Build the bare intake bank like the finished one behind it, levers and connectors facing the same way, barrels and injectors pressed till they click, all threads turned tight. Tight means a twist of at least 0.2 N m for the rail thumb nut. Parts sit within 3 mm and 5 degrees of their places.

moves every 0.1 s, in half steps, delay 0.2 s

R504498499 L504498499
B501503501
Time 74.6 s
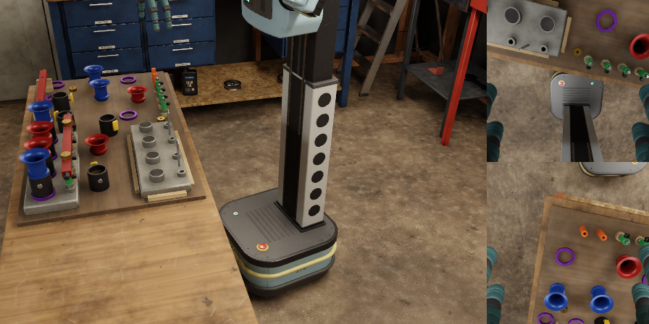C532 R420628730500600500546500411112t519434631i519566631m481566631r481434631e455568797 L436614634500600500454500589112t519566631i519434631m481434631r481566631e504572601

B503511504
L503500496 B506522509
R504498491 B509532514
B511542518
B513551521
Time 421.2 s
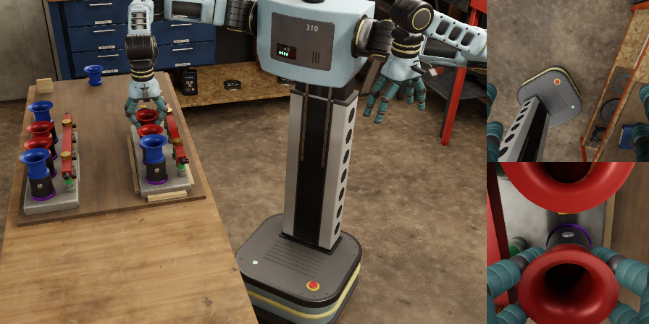C532 R432674591500600500403500474048t519467630i519532630m481531630r481468630e427613668 L587634535500600500414500450112t519566631i519434631m481434631r481566631e649612566

R502496502m500501500
R502496502i500499500
R502496502
R500496502
R500492502
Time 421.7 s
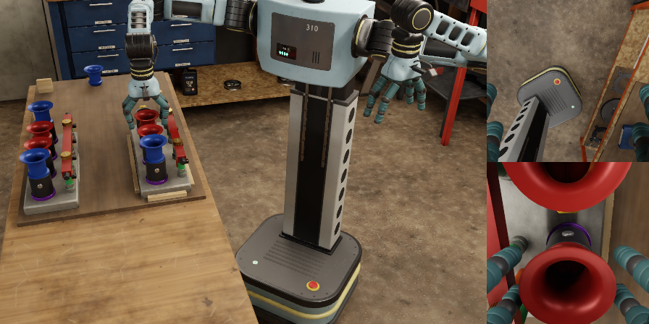C532 R432673592500600500403500474073t519455630i519544631m481544631r481456631e427612668 L587634535500600500414500450112t519566631i519434631m481434631r481566631e649612566

R500480502
R502464502
R502448502
R498442508
R486456530500504500500
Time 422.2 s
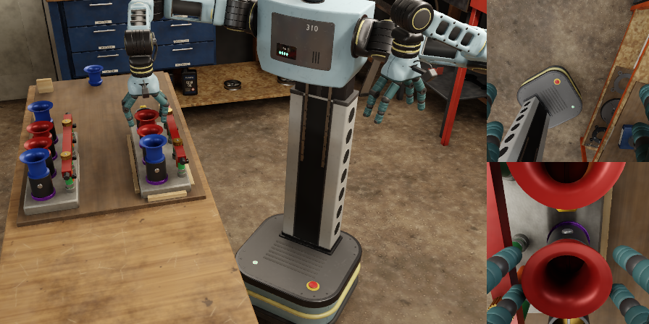C532 R432668592500600500403500474073t519455630i519544631m481544631r481456631e427611668 L587634535500600500414500450112t519566631i519434631m481434631r481566631e649612566

R470474555500508500500i500501500m500501500r500499500
R451494590500514500500
R435504615500518500500
R427510632500520500500
R424512637502522500500
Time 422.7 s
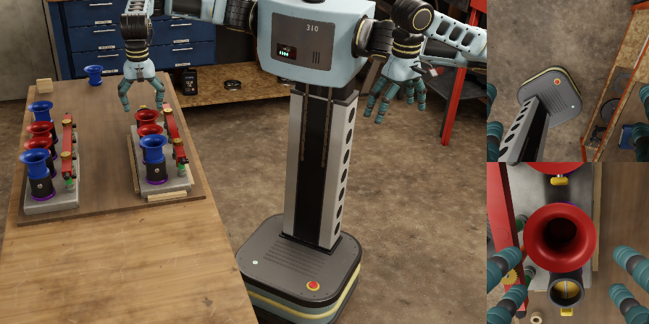C532 R425663604500600499402500481073t519455630i519545631m481545631r481455631e428613681 L587634535500600500414500450112t519566631i519434631m481434631r481566631e649612566

R424514637502522500500
R424516637502522500500
R424516637502522500500e546544583
R424516637502522500500
R424518637502520500500
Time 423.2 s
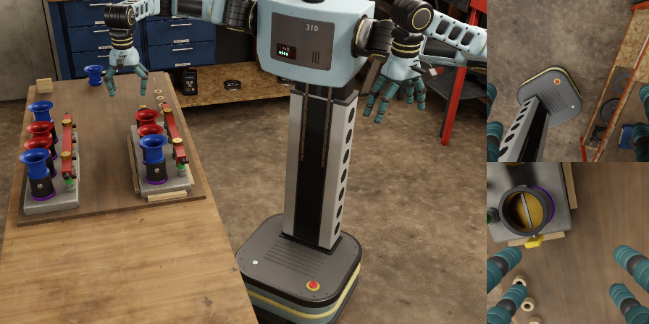C532 R410665629500600499400500495074t519455630i519545631m481545631r481455631e435622704 L587634535500600500414500450112t519566631i519434631m481434631r481566631e649612566

R424518637502520500500
R424518637502522500500
R424518637502522500500e533524536
R424518637502522502500e525518526
R424518637504522503500e517516516
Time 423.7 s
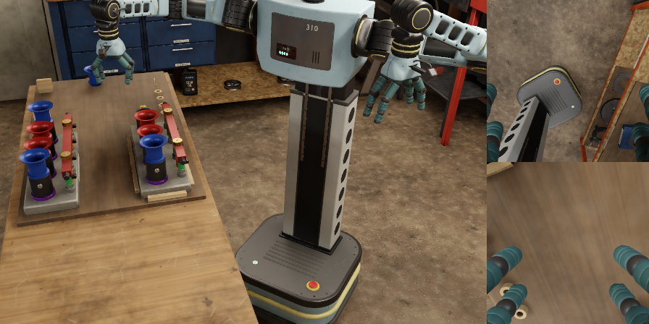C532 R392669661501600499401501512074t519455630i519545631m481545631r481455631e444629715 L587634535500600500414500450112t519566631i519434631m481434631r481566631e649612566

R424518639504522503500
R424518637504522501500
R424518637502522500500
R425516633502520502500
R434514621502518502500
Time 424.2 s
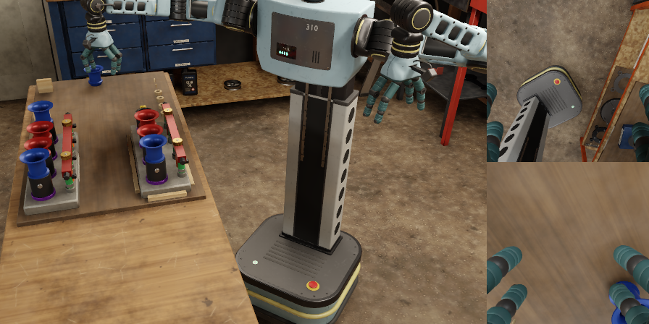C532 R376673689501600499404502527074t519455630i519545631m481545631r481455631e446630717 L587634535500600500414500450112t519566631i519434631m481434631r481566631e649612566

R444512603504516503500
R460508575504512503500
R473504552504508503500
R486502530
hold
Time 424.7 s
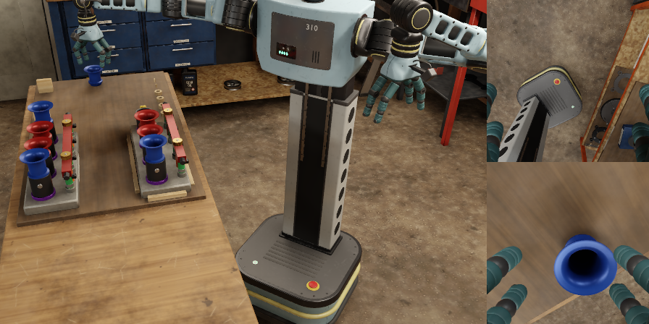C532 R365676709501600499407502537074t519455630i519545631m481545631r481455631e440626711 L587634535500600500414500450112t519566631i519434631m481434631r481566631e649612566

hold
hold
hold
R500518500e500508498
R500542500e500512498
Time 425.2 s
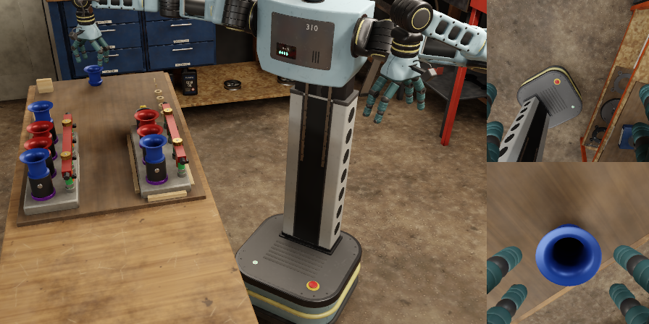C532 R364676711500600500408500538074t519455630i519545631m481545631r481455631e440625710 L587634535500600500414500450112t519566631i519434631m481434631r481566631e649612566

R502564500e500516498
R502570500t500507500i500493500m500493500r500507500
R502558502t500514500i500487500m500487500r500513500
R502540502
R502520500t500513500i500488500m500488500r500512500
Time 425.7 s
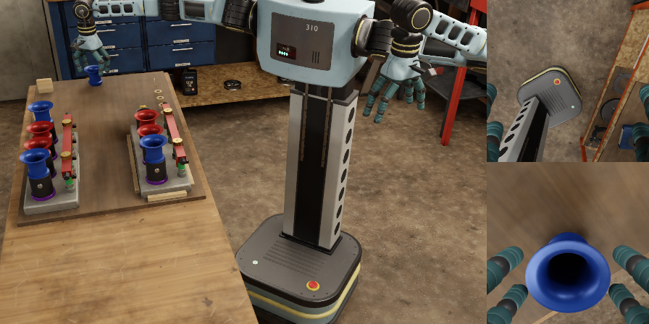C532 R363688711501600500408501538063t519461630i519540631m481540631r481460631e440627710 L587634535500600500414500450112t519566631i519434631m481434631r481566631e649612566

R504510501t500512500i500488500m500488500r500512500
Rt500511500i500488500m500488500r500512500
R504502501t500504500i500489500m500489500r500511500
R502502500t500504501i500495500m500495500r500505500
Rt500500501r500501500
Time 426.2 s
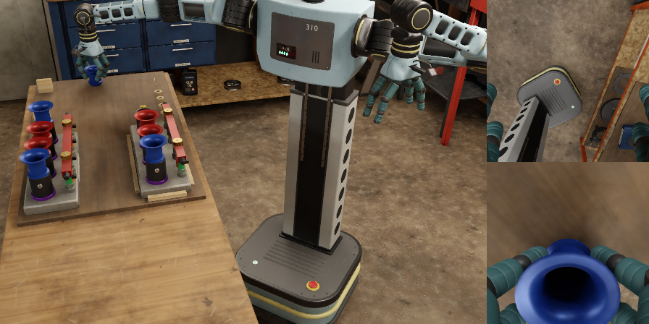C532 R364691711500600500408500538028t519478631i519522631m481522631r481478631e439628710 L587634535500600500414500450112t519566631i519434631m481434631r481566631e649612566

Rt500504499i500495498m500494498r500506498
R502500500t500508497i500488496m500488496r500512496
R502502500t500510496i500486495m500485495r500515495
Ri500487496
R502502502t500507498r500513496
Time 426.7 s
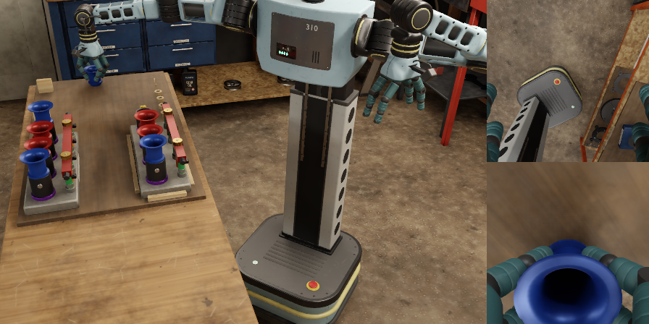C532 R363692710500600500408500538019t519482629i519518630m481517630r481482630e439628709 L587634535500600500414500450112t519566631i519434631m481434631r481566631e649612566

Ri500487496
R502504502r500513495
Rt499508498i500486495m500487495r500515494
Rt499509497i500484494m500485494r500517493
R502506502
R502504502i500485494m500486495r500516494
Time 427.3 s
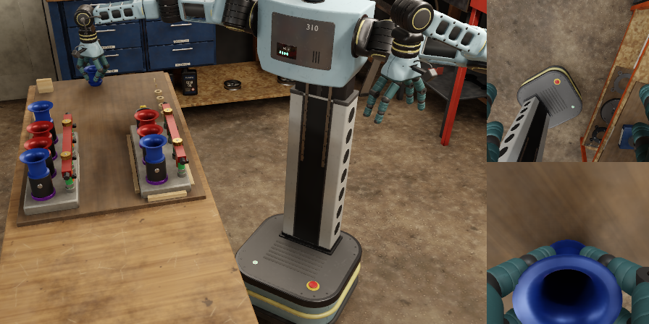C532 R363692710500600500407500538018t519483629i519517630m481517630r481483630e439628709 L587634535500600500414500450112t519566631i519434631m481434631r481566631e649612566

R504502499t500507498i500486495r500515495
R510496490500498500500
R520488474500494500500m500487496
R539476443500488500500r500514495
R559464414500484500500i500487495m500488496
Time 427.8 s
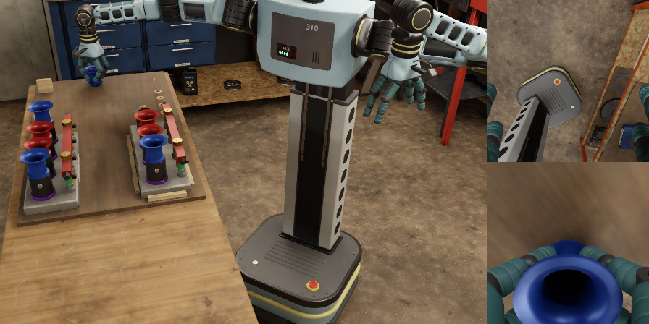C532 R365692708500600500407500536018t519483629i519517630m481516630r481483630e441628711 L587634535500600500414500450112t519566631i519434631m481434631r481566631e649612566

R574456393500480500500t499506498i500488496m500489496r500513495e540520541
R582454382500478500500m500490496
R583456376498476500500t499505499i500489497r500512496
R584458374498476500500m500490497
R586460373498474498500i500489496e500500500
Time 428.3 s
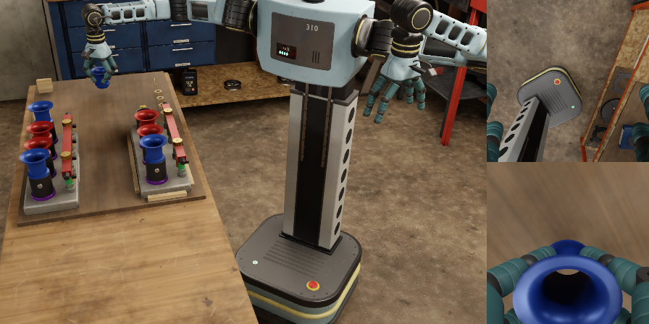C532 R380683685499600501402499522018t519483630i519517630m481517630r481483630e448631719 L587634535500600500414500450112t519566631i519434631m481434631r481566631e649612566

R586460373498474498500e491498492
R586460371498474498500t500505499i500490497m500491497r500511497e479492481
R586462371498476498500t500504499i500491497m500492497r500510497e471490471
R586462373498476498500m500493498
R584462373498476498500t499503499i500492497m500494498r500509497
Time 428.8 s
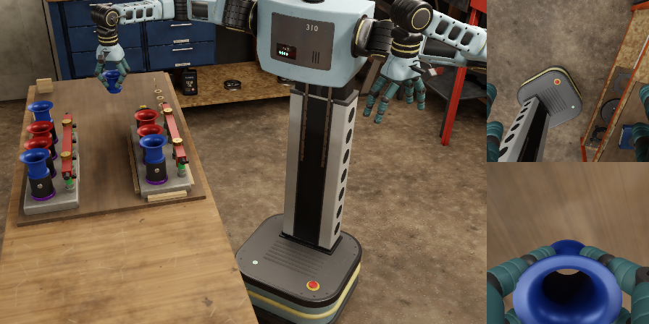C532 R397675658499600501400499504019t519483630i519517630m481517630r481482630e446630717 L587634535500600500414500450112t519566631i519434631m481434631r481566631e649612566

R584462373498474498500i500493498r500508497
R586464373498474498500t499502499i500494498m500495498r500507497
R586464373498474498500r500507498
R583466376498476498500t500503499i500492497m500494498r500508497
R575468387498478498500t500505499i500490496m500491497r500512496
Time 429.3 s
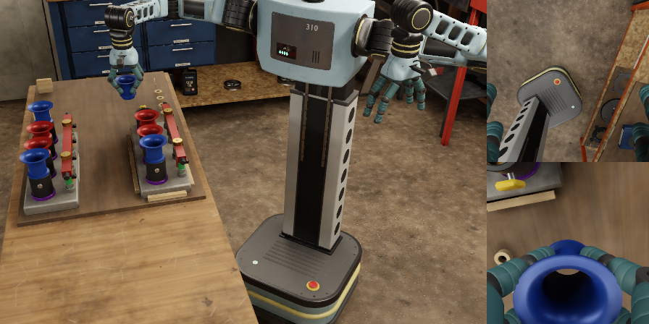C532 R413669633499600501401499487019t519482630i519518630m481517630r481482630e436623705 L587634535500600500414500450112t519566631i519434631m481434631r481566631e649612566

R565472403498482498500t500507498i500488495m500489496r500514495
R549478431498486500500i500487495m500488496
R534486454498490500500m500489496
R519492475t499505499i500488496r500513496
hold
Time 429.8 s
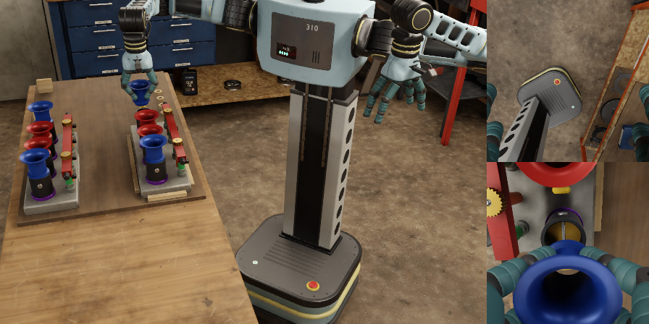C532 R425663614499600500403499475018t519483630i519517630m481517630r481483630e430617691 L587634535500600500414500450112t519566631i519434631m481434631r481566631e649612566

Ri500489496m500490497r500512496
hold
Rt500504499i500491497m500492498r500510497
Rt500503499i500492497m500493498r500509497
R500504502i500493498m500494498r500508497
R499514504t499502499
R499524504
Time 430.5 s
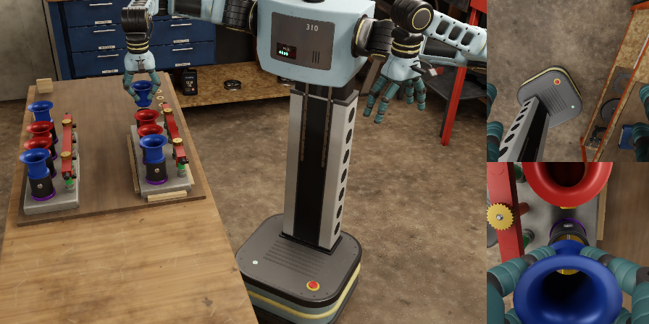C532 R426664613500600500403500474019t519483630i519518630m481517630r481482630e430616689 L587634535500600500414500450112t519566631i519434631m481434631r481566631e649612566

R499528504t499503500i500492498r500509497
R502528502t500505499i500490497m500491497r500511496
R502526502t500506498i500488496m500490496r500513495
R502522502t500505498i500489496m500491497r500512496
R502520502t499503499i500491497m500492498r500510497
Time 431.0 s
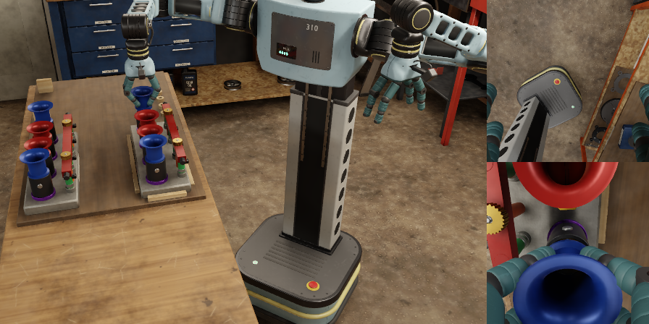C532 R426669613500600500403500474019t519483630i519517630m481517630r481482630e430617690 L587634535500600500414500450112t519566631i519434631m481434631r481566631e649612566

R502514502m500493498
Rm501492498
Rt500504499
hold
hold
Rt500502500i500495499m500496499r500505499
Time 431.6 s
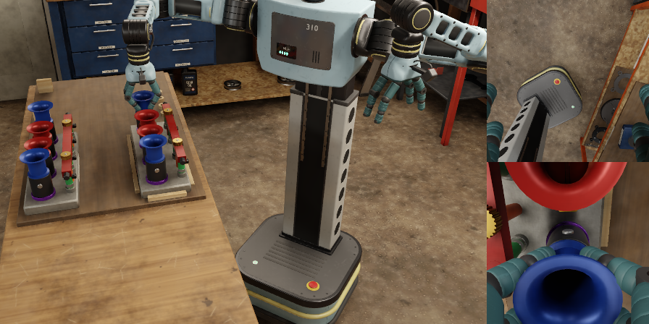C532 R426672613500600500403500474020t519482630i519519630m481518630r481482630e430618690 L587634535500600500414500450112t519566631i519434631m481434631r481566631e649612566

Rt499500500i500501500m500501500r500501500
R502498502t500498500i500502500m500502500r500498500
Rt500496500i500504500m500504500r500496500
R500496502t500488500i500511500m500511500r500489500
R500494500t500473500i500525500m500526500r500475500
Rm500525500
R502494502t500485500i500516500m500517500r500484500
R502496502t500496500i500507500m500507500r500493500
R502496502
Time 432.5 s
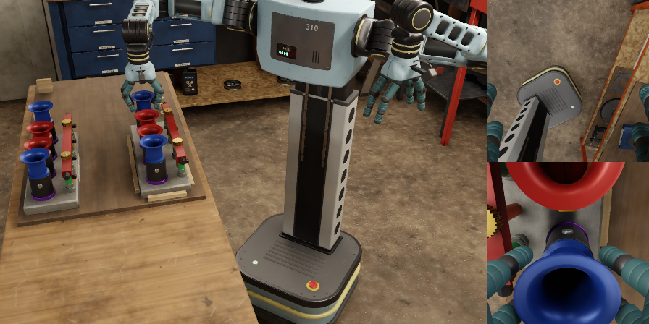C532 R426671613500600500403500474070t519456630i519542631m481543631r481459631e430618690 L587634535500600500414500450112t519566631i519434631m481434631r481566631e649612566

R502496502
hold
R502496502
R502494502
R502482502
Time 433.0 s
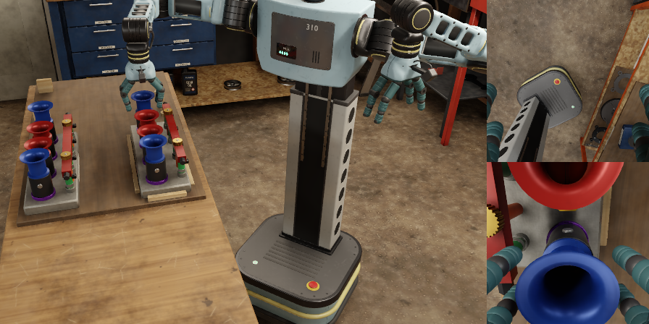C532 R426670613500600500403500474072t519455631i519544631m481545631r481456631e430618690 L587634535500600500414500450112t519566631i519434631m481434631r481566631e649612566

R500466502
R500440502
R501422504t500499500i500501500r500499500
R503418525500506500500
R503424552500512500500
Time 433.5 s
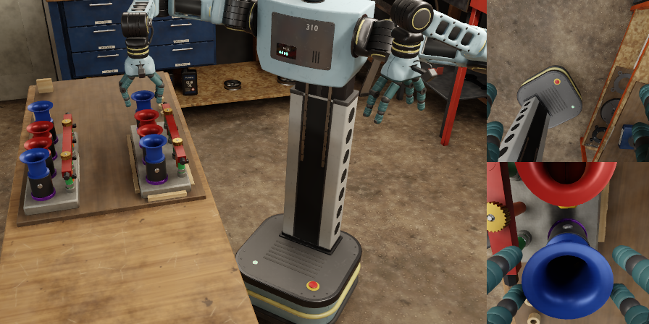C532 R426664613500600500403500474072t519455631i519544631m481545631r481456631e430616690 L587634535500600500414500450112t519566631i519434631m481434631r481566631e649612566

R501438590500522498500r500499500
R502452619500528498500
R502468637502532498500e546556593 Le498500498
R503478642502534500500e556556595
R505486642502534500500e571538601
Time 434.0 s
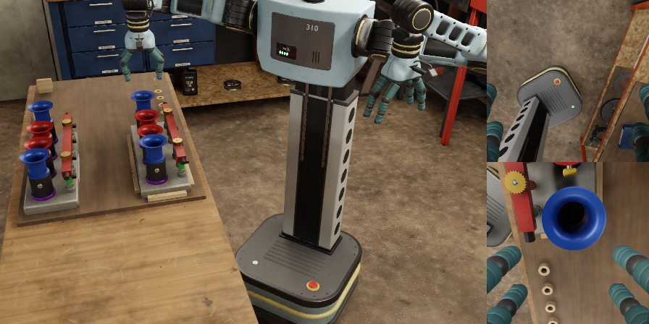C532 R426650628500600499401500486074t519455631i519545631m481545631r481455631e435621703 L587634535500600500414500450112t519566631i519434631m481434631r481566631e649612566

R505490640502534498500e583514599
R503492629504530499500e589492594
R503494613504526499500e586482579
R503498584504520501500e568484557
R502498558502514500500e549486537
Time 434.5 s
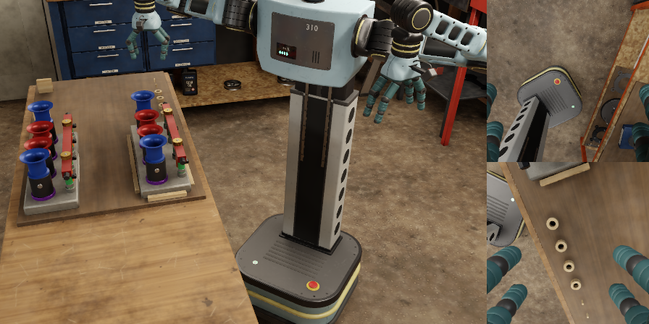C532 R426647657500600499400500509074t519455631i519545631m481545631r481455631e452625723 L587634535500600500414500450112t519566631i519434631m481434631r481566631e649612566

R502500531
R501498515
hold
hold
hold
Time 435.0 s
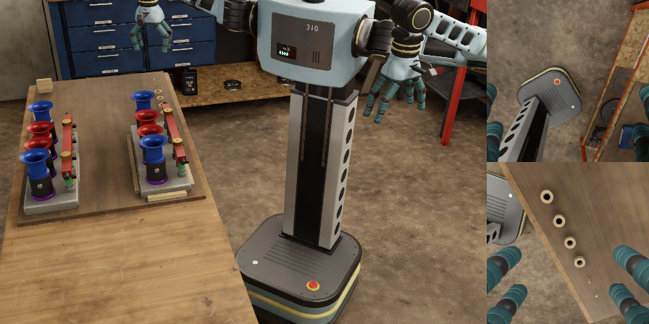C532 R427647666500600500401500517074t519455631i519545631m481545631r481455631e459623728 L587634535500600500414500450112t519566631i519434631m481434631r481566631e649612566

hold
hold
hold
hold
hold
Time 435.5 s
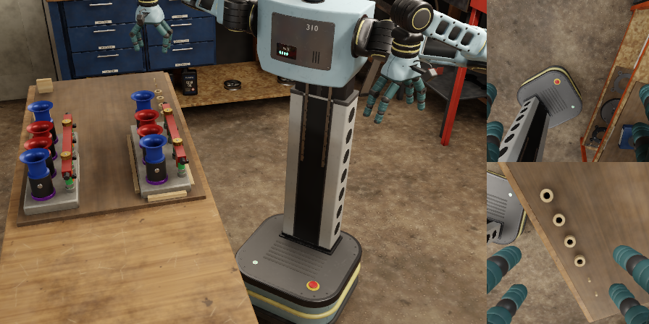C532 R427647666500600500401500517074t519455631i519545631m481545631r481455631e459623728 L587634535500600500414500450112t519566631i519434631m481434631r481566631e649612566

hold
hold
hold
hold
hold
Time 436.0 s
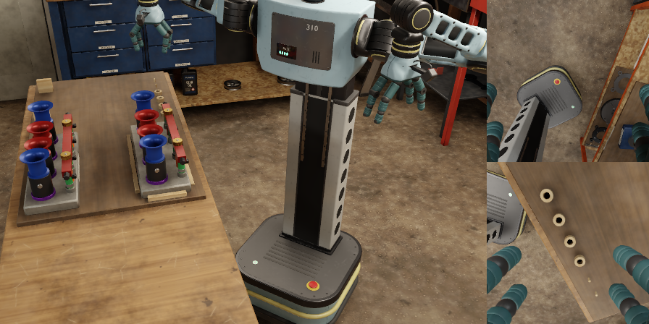C532 R427647666500600500401500517074t519455631i519545631m481545631r481455631e458623728 L587634535500600500414500450112t519566631i519434631m481434631r481566631e649612566

done
